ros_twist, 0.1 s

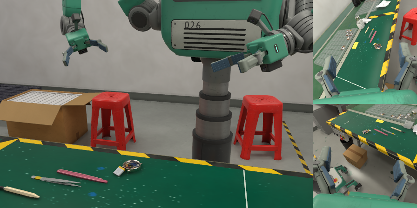R 303 -374 213, 60 69 -41, 63 -72 -29, 116. L 448 90 233, 57 -75 -34, -82 -54 -19, 116. Camera 1062 176 347, -88 -35 -31, -37 93 0

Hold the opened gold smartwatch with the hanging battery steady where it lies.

right_twist: {linear: {x: -0.002, y: -0.004, z: 0.003}, angular: {x: 0.00, y: 0.00, z: 0.00}}
right_gripper: {position: 0.076}
left_twist: {linear: {x: -0.003, y: -0.003, z: -0.004}, angular: {x: 0.00, y: 0.00, z: 0.00}}
left_gripper: {position: 0.076}
